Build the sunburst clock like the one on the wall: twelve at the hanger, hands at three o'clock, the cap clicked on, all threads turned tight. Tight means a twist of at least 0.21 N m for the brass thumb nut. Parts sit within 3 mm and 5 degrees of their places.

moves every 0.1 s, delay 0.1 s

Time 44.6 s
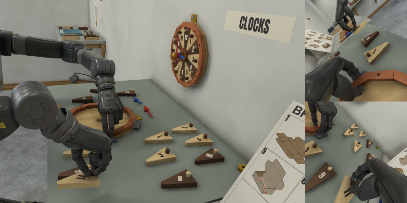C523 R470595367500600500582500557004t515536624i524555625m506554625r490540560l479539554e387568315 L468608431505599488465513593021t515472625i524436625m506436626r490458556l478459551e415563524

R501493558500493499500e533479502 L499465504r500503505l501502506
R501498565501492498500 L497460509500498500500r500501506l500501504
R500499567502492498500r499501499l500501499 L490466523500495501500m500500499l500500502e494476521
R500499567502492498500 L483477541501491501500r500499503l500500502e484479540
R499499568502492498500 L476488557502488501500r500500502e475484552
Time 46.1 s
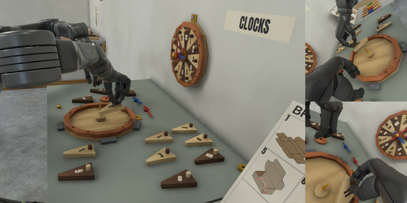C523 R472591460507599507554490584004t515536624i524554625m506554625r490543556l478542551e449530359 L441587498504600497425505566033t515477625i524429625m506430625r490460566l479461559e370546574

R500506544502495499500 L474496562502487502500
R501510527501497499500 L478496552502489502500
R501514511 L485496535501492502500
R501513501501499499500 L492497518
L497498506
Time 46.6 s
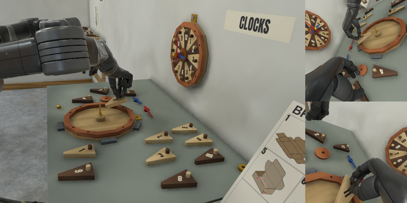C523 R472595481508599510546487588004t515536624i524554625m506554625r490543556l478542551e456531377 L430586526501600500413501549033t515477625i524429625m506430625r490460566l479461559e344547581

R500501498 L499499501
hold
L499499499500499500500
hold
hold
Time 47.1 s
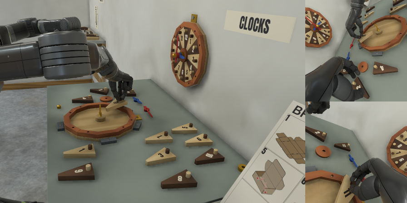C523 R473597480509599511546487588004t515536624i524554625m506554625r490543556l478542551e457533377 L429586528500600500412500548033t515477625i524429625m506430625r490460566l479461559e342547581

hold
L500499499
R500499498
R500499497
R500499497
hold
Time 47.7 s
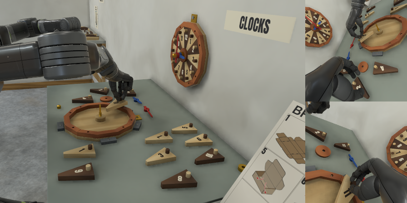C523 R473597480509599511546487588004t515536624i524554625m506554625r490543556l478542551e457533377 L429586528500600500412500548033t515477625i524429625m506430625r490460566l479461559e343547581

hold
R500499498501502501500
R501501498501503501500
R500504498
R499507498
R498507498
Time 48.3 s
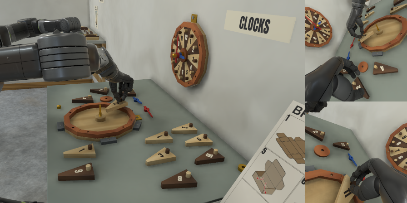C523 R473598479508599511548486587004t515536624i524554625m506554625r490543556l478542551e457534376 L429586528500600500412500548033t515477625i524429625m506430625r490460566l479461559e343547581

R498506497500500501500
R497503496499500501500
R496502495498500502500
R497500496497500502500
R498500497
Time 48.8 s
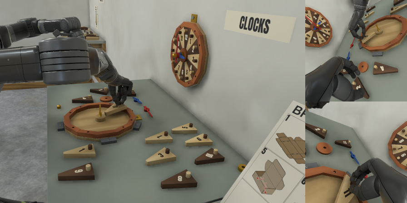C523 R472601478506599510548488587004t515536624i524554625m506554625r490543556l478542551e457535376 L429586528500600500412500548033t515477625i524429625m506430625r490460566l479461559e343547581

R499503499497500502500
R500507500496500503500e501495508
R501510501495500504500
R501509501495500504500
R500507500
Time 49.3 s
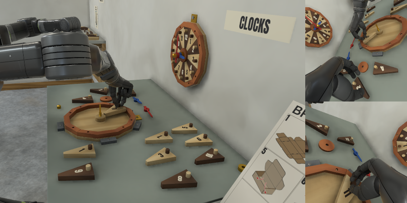C523 R472603478502600504549496587004t515536624i524554625m506554625r490543556l478542551e457534379 L429585528500600500412500548033t515477625i524429625m506430625r490460566l479461559e342547581

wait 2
Rt500507498i498496499m500497499
Rt500502500i499499500m500499500
Rt500499500i500501500m500501500
R499498499t500499500
R499496499t500498500i500502500m500502500
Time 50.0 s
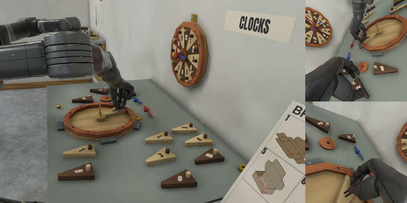C523 R472605478500600501549499587005t515535625i524555626m506554626r490543556l478542551e458534381 L429586528500600500412500548033t515477625i524429625m506430625r490460566l479461559e342547581

R499493499t500498500i500502500m500503500
R499487497t500494500i500507500m500508500r500499501l500499501
R499483493500501500500t500490500i500512500m500513500r500499502l500500503
R498486478t500492500r500498506l500499504
R496493460500502500500t500496500r500499504l501498506
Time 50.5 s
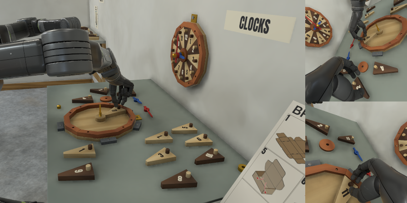C523 R472601477500600501549499587019t515528625i524563626m506562625r490542557l478541552e457532379 L429586528500600500412500548033t515477625i524429625m506430625r490460566l479461559e342547581

R494498444500503500500r500498504e483502449
R493499436500503500500i499501500r500498503l500499502e476504441
R493499433500503500500r500499503l500500502e469506437
R493499433499503500500
R493499434499504500500r500500502
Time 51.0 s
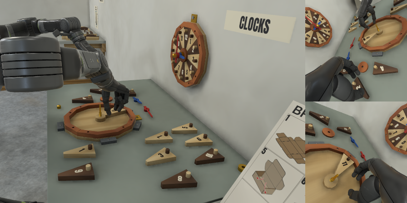C523 R470600451500600501553499585030t515524625i524569626m506569626r490539563l478540558e447533353 L429586528500600500412500548033t515477625i524429625m506430625r490460566l479461559e342547581

R492500434499504501500r500500502
R493499433499503501500r500501501l501499501
R493499433499503500500r500501501
R493499433499503500500
R493499434499503500500
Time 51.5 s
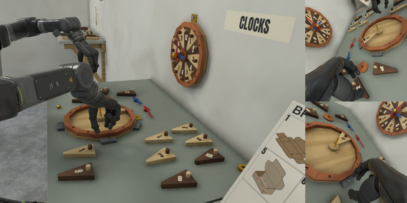C523 R466599418500600501558499581030t515524625i523570626m506569626r490540566l479539560e422545326 L429585528500600500412500548033t515477625i524429625m506430625r490460566l479461559e342547581

R494499436499503501500e439537478
R495500440499503500500e444534485
R496500456500502500500e462524494
R497500471499502501500e477513497
R500498488
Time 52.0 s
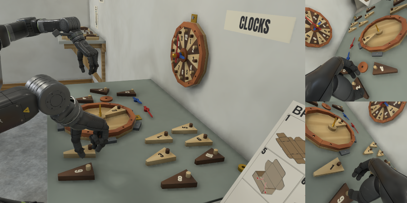C523 R463600388501600501562499578030t515524625i523570626m506569626r490540566l479539560e393562315 L429585528500600500412500548033t515477625i524429625m506430625r490460566l479461559e342547581

R501499496
hold
hold
hold
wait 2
R501499503
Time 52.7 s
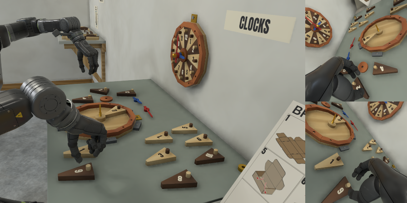C523 R463599385500600500563500577030t515524625i523570626m506569626r490540566l479539560e391563315 L429585528500600500412500548033t515477625i524429625m506430625r490460566l479461559e342547581

hold
hold
hold
R500506500t500504500i500496500m500497500
R500513500t500506500i500494500m500494500
R500518500t500506500i500494500
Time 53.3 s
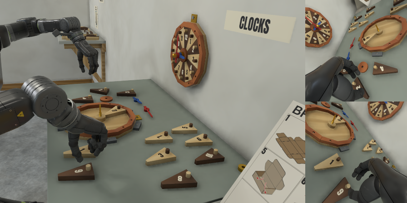C523 R463600385500600500563500578029t515525625i523569626m506569626r490540566l479539560e392563315 L429585528500600500412500548033t515477625i524429625m506430625r490460566l479461559e342547581

R500517501t500505500i500494500m500494500
R500514500t500505500i500494500m500494500
R500510500t500505500i500494500m500494500
R500505500500500499500t500505500i500493500m500494500
Rt500505500i500493500m500494500
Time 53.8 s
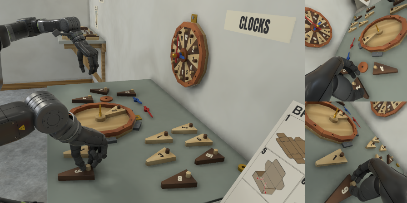C523 R463608385500600500563500578011t515533625i523559626m506559626r490540566l479539560e391562315 L429585528500600500412500548033t515477625i524429625m506430625r490460566l479461559e342547581

Rt500501499i500493499m500494499
Rt500505498i500497498m500498498
Rt501510497i499497498m500497498r500500497l500500498
Rt501512497m500498498l501500497
Ri499497499m500496498r500500497
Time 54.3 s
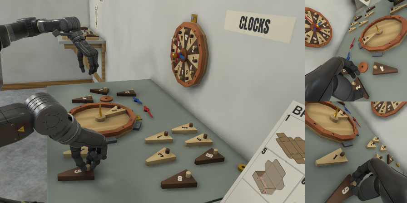C523 R463608385501600500563500578005t515535624i524554625m506556625r490540566l479539559e390562315 L429585528500600500412500548033t515477625i524429625m506430625r490460566l479461559e342547581

R500496501t501509497r500500497l501500497
R500490501i499495498r500500497
R499480503500496500500
R497469507500491500500r500500497l500500498e508500501
R493470515500480500500e516497502
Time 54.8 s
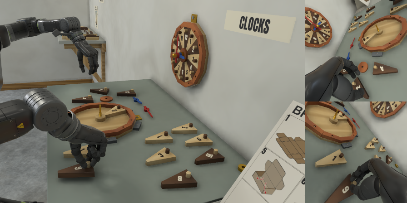C523 R463606385501600500563500578004t516536624i524555625m507556626r490540561l480539555e391562315 L429585528500600500412500548033t515477625i524429625m506430625r490460566l479461559e342547581

R489481525501466499500r500501497l500500498e524490503
R486494531501456499500e533482506
R485498534502452499500l500501498
R484499535502451499500
R483500535502451499500r499501499
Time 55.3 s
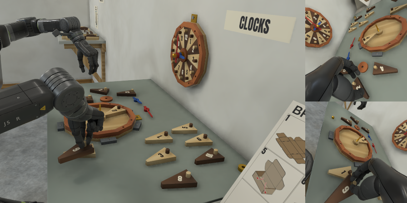C523 R457597397502600502509498600004t516536624i524555625m507556625r491541558l479539553e404556317 L429585528500600500412500548033t515477625i524429625m506430625r490460566l479461559e342547581

R483500534502452500500
R484499534503451500500r499501499l500501499
R484499534503451501500e554471542
R484499535503451501500e553472550
R484499535502452501500m499495498r500502499l500501500
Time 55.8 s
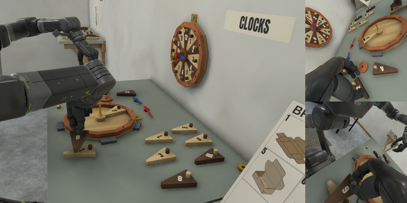C523 R449597414498600506431494572004t516536624i524555625m507556625r490542556l478541551e430540332 L429585528500600500412500548033t515477625i524429625m506430625r490460566l479461559e342547581

R483499535502451501500
R483499535502452501500e541489567
R483500535502451502500e535489570
R484499534501452502500e529493575
R483499535501451502500e521496576
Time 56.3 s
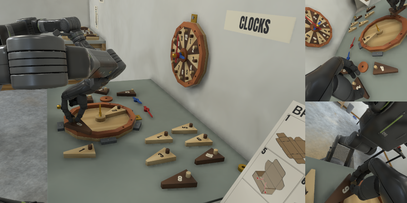C523 R442597430492600505401491505004t516536624i524555625m506555625r490543556l478542551e452532363 L429585528500600500412500548033t515477625i524429625m506430625r490460566l479461559e343547581

R483499534501453502500e514499575
R484499532500456502500e507500571
R487499525500465501500e502501555
R492500515500478500500e499500535
R497500505500490500500
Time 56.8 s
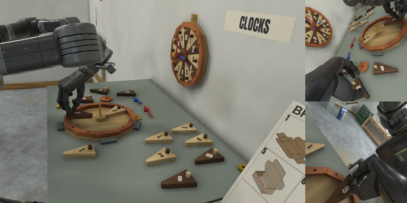C523 R433597448486599496432487428004t516536624i524555625m506555625r490543556l478542551e458531398 L429586528500600500412500548033t515477625i524429625m506430625r490460566l479461559e342547581

hold
hold
hold
hold
hold
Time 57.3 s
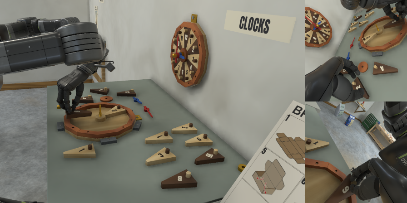C523 R432597450487599494439487422004t516536624i524555625m506555625r490543556l478542551e458531402 L429586528500600500412500548033t515477625i524429625m506430625r490460566l479461559e342546581

hold
R499499498
R498499497
hold
hold
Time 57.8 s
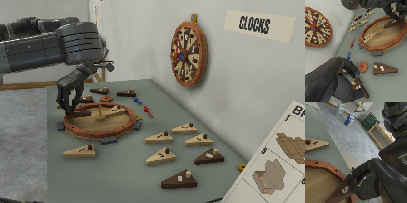C523 R432597449487599494438487422004t516536624i524555625m506555625r490543556l478542551e458531402 L429586528500600500412500548033t515477625i524429625m506430625r490460566l479461559e342546581

hold
R500500499500499498500
R501501500500499497500
R501504500
R501507499500500499500
R501508499500500499500
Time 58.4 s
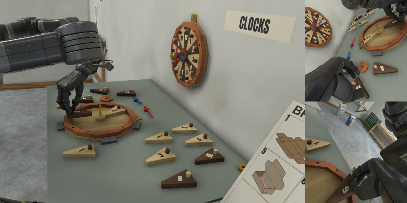C523 R432598450489599494439489422004t516536624i524555625m506555625r490543556l478542551e458531402 L429586528500600500412500548033t515477625i524429625m506430625r490460566l479461559e342546581

R501506499501500498500
R502503500501500498500
R504502500501500497500
R504501501501500497500
R502501500
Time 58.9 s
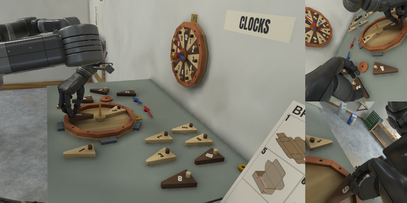C523 R434601450492600495439491422004t516536624i524555625m506555625r490543556l478542551e458533403 L429586528500600500412500548033t515477625i524429625m506430625r490460566l479461559e342546581

R500503499502500497500
R499506498502500495500
R497509497503500494500
R496509498503500494500e499496501
R497506498502500496500
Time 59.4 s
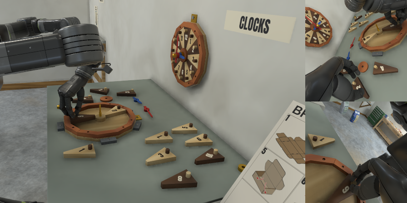C523 R434603450499600498438498421004t516536624i524555625m506555625r490543556l478542551e458532402 L429586528500600500412500548033t515477625i524429625m506430625r490460566l479461559e342546581

hold
R500499499
hold
hold
Rt500504499i499497499m500498499 L500500496501496500500t500499500i500502500m500501500
Rt499500500i500499500m500499500 L501502494501489500500
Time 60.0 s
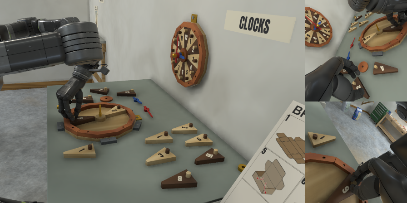C523 R434605450502600499438501421004t516537624i524555625m506555625r490543556l478542551e458531402 L429586528500600500412500548033t515477625i524429625m506430625r490460566l479461559e342547581

Rt500499500i500501500m500501500 L502506490500476500500
R500498498t500499500i500502500m500502500 L503509486500465500500
R500496498t500498500i500503500m500503500 L504511482500457500500
R500491499t500498500i500503500m500503500 L505511481500454500500
R502481499500503500500t500492500i500509500m500509500r500498504l501498502 L506512481500453500500e559497485
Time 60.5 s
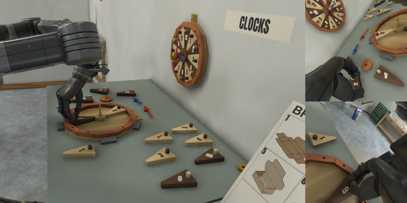C523 R434605450502600499438501421008t515534625i524557626m506557625r490543556l478542551e458531402 L430589523499600500400499506030t515476625i524431625m506431625r490460566l479461559e350546580

R507473500500507500500t500491500i500511500m500511500r500499503l501497503 L506511482501452499500e566497479
R520479500500520500500i499509500r500498507l501498505 L505511482501452500500e568498472
R533490499500533500500r500500504 L505511481501453500500e566490465
R544498499500543500500m501502500r500500504l500500503 L505512481500454501500e560476458
R548500499501547500500r500500502 L505510483501457500500e550468457
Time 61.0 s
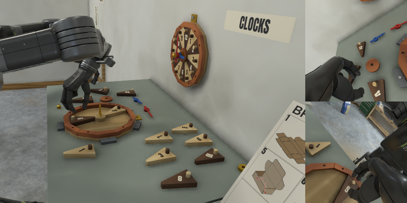C523 R441596451502600499421501439029t515525625i524569626m506569625r490541562l479539556e458528396 L433596515500600499427499432030t515476625i524431625m506431625r490460566l479461559e380545569

R549500500501548500500r500500502l500500502 L503507488501467500500e533472467
R548499500500548500500 L501504493501480500500e519480477
R548498501500548499500r500500502l501500502 L499501497500491500500e507487490
R549499501500548499500r500499501e500513480
R549499501501548499500r500499501
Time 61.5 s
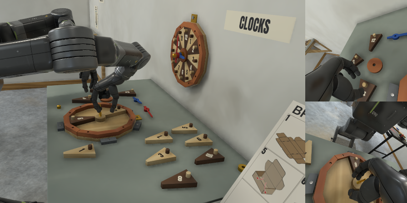C523 R466597450500600498402500517030t515524625i524569626m507570625r490541565l478539558e458532385 L435599510500600501467501406030t515476625i524431625m506431625r490460566l479461559e396533554

R549500501501548499500r500499501
R549499501501548499500
R549499501500549499500
R548498502500549499500
R549498502500549498500
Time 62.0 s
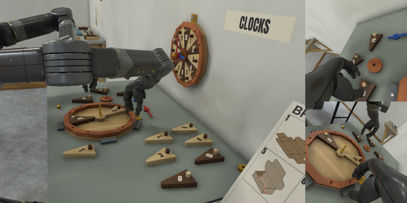C523 R491597451498600499447500585030t515524625i524569626m507570625r490540566l479539559e457537377 L435599509500600500467500406030t515476625i524431625m506431625r490460566l479461559e396533554

R548498502500548498500
R548499502500548498500e499490503
R548498503500549498500e500487510
R548499503500548498500e501486518
R548497503500548498500e504489526
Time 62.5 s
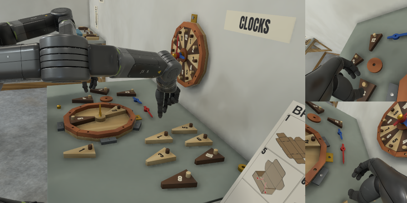C523 R516597451498600499529501596030t515524625i524569626m507570625r490540566l479539559e457534376 L435600509500600500467500406030t515476625i524431625m506431625r490460566l479461559e396533554

R548498503499548499500e505497533 Le500502500
R544498504499544499500e505505537
R538498504499538498500e505510538
R523505503499525498500e504512528
R510509502499512498500
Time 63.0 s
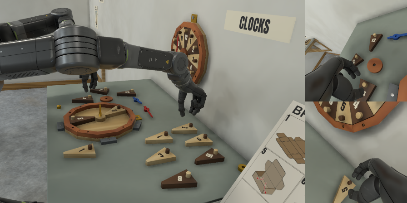C523 R538596452498600500585501553030t515524625i524569626m507570625r490540566l479539559e459534391 L435599509500600500467500406030t515476625i524431625m506431625r490460566l479461559e396533554

R501508501499504499500
hold
hold
R498499501
hold
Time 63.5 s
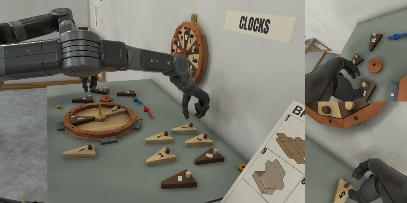C523 R543599452500600500593500538030t515524625i524569626m507570625r490540566l479539559e459536395 L435599509500600500467500406030t515476625i524431625m506431625r490460566l479461559e396533554

L499503500t500494500i500505500m500504500e501498498
L499509500499499500500e502494495
L499514499t500494500i500505500m500504500e503497496
L499516500t500495500i500505500m500504500e504503496
L499515500t500495500i500505500m500504500
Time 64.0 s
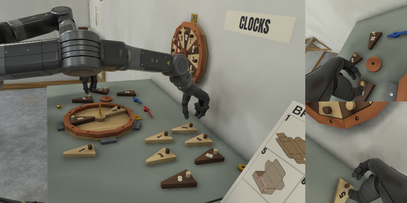C523 R543599452500600500593500538030t515524625i524569626m507570625r490540566l479539559e459536395 L435603509500600500468500405021t515470625i524436625m506434625r490460566l479461559e396531553

L499511500t500495500i500506500m500504500
L499508500t500495500i500506500m500505500
Lt500495500i500506500m500505500
Lt499494500i500506500m500505500
Lt500498499i500502499m500501500
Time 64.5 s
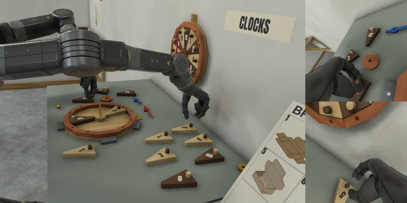C523 R543599452500600500593500538030t515524625i524569626m507570625r490540566l479539559e459536395 L435608509500600500468500405007t515464625i524443626m506441625r490460566l479461559e397534553

Lt500494498i499503499m500502499r500500499
Lt501490496i498504498m500504498r500500497l500500498
Ll501500497
L498498500t501490497i499505498m500505498r500500497
L498495500r500500497l501499497
L499488500r500500497
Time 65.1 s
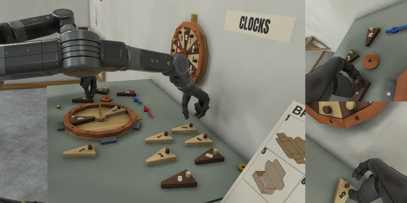C523 R543600452500600500593501538030t515524625i524569626m507570625r490540566l479539559e459536395 L435608509500600500468499405004t515462624i524445626m506441625r490460563l479461557e397534553

L499476500e495482500
L499466500r500500497l500500498e492468496
L500459497500502500500e490464495
L501459491500507499500e492477497
L505469475500519499500i499503499r500499498l500499498e500489494
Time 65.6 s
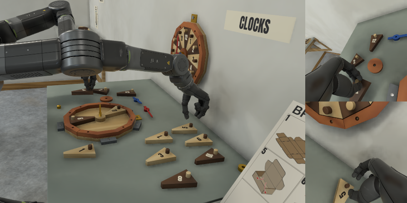C523 R543599452500600500593500538030t515524625i524569626m507570625r490540566l479539559e459536395 L435596509500600500467500406003t515462624i524446625m506441625r491460559l479460554e394524552

L508483460500532498500e507494488
L511494446500542497500
L512497440500547496500m499506497r499499499l500499499
L513499437499550496500
L513499438498549497500e510506492
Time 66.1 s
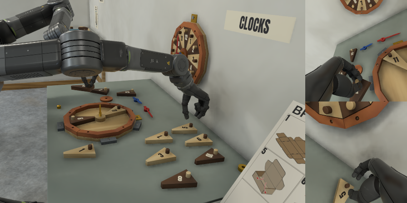C523 R543600452500600500593501538030t515524625i524569626m507570625r490540566l479539559e459536395 L440588488503600499422502437003t515462624i524446625m506441625r490459557l479459552e398520546

L513500438497549497500r500499499e510509492
L514499438497550497500e511513492
L514500438496550498500e512517493
L515499438495550498500e515518488
L513501441495547499500e517518481
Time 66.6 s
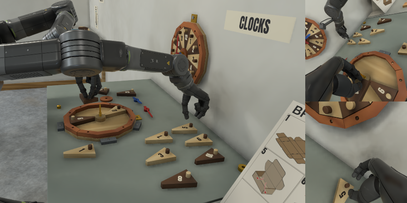C523 R543599452500600500593500538030t515524625i524569626m507570625r490540566l479539559e459536395 L447588457504600493402505517003t516462624i524446625m506442625r490458556l478459551e403525541

L513503445495544499500
L510511460496532499500
L506520475497520499500
L501522489498509500500
L499516497499503500500
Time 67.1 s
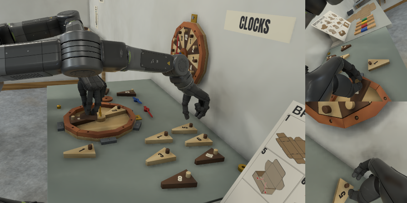C523 R543600452500600500593500538030t515524625i524569626m507570625r490540566l479539559e459536395 L453592433498599487431508572003t516462624i524446625m506442625r490458556l478459551e411535532

L499507501
hold
hold
hold
L498500501500503500500t499492497r500499499
L498500502500506501500
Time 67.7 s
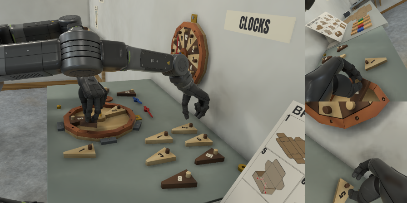C523 R543600452500600500593500538030t515524625i524569626m507570625r490540566l479539559e459536395 L453597433497599486433508574003t516462624i524446625m506442625r490458556l478459551e412538531

L498500503501508501500e500501500
L498500503501507501500
L497503502501505500500
L498507501
L499507502501500500500
